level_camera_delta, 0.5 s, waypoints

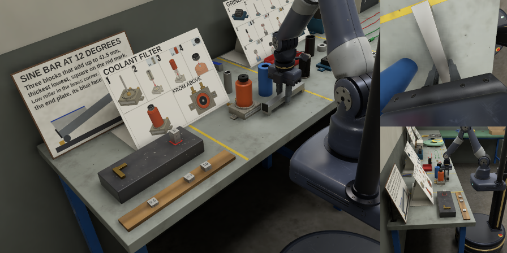R 255 763 1231, 0 100 -1, 67 0 -74, 25. Base. Camera 787, -7 57 82, 99 12 0

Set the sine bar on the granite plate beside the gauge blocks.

R454422424501500498489 B500500500
